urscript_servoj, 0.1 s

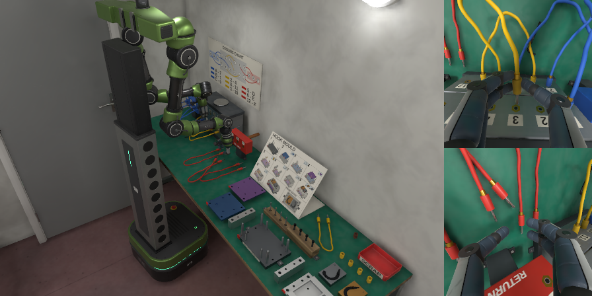R joints 8 -20 102 -12 -79 -84, 343 -216 892, 16 45 -88, 16 87 48, 28, tips 0 -23 146, 12 22 147, -12 22 146. L joints -36 1 98 -40 -111 -77, 414 63 992, 2 0 -100, 21 98 0, 8, tips 0 12 144, 12 -13 147, -12 -14 146. Torso joints 832. Base. Camera -859 -1530 2150, 55 61 -57, 74 -68 -1
servoj([0.1476, -0.3486, 1.7739, -0.2086, -1.3768, -1.4637]) # right
rq_move(198) # right
set_thumb([0.000, -0.023, 0.146]) # right
set_index([0.012, 0.022, 0.147]) # right
set_middle([-0.012, 0.022, 0.146]) # right
servoj([-0.6254, 0.0112, 1.7161, -0.6959, -1.9382, -1.3353]) # left
rq_move(238) # left
set_thumb([0.000, 0.012, 0.144]) # left
set_index([0.012, -0.013, 0.147]) # left
set_middle([-0.012, -0.014, 0.146]) # left
set_torso([0.832])
set_base([0.000, 0.000, 0.0000])

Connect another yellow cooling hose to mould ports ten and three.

set_thumb([0.000, -0.024, 0.145]) # right
set_index([0.012, 0.022, 0.146]) # right
set_middle([-0.012, 0.023, 0.146]) # right
servoj([-0.6063, 0.0421, 1.6874, -0.6873, -1.9314, -1.3983]) # left
rq_move(255) # left
set_thumb([0.000, -0.007, 0.135]) # left
set_index([0.012, 0.005, 0.139]) # left
set_middle([-0.012, 0.002, 0.140]) # left
set_base([0.000, 0.000, 0.0001])
